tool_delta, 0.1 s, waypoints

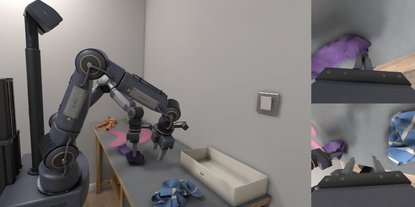R 21 320 734, -18 91 38, 40 42 -81, 53. L -97 413 917, 1 99 -13, 4 -13 -99, 7. Base. Camera 1231, 1 14 99, 100 -4 0

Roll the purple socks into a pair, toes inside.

R500500500 L499488493482501496497 B500500500
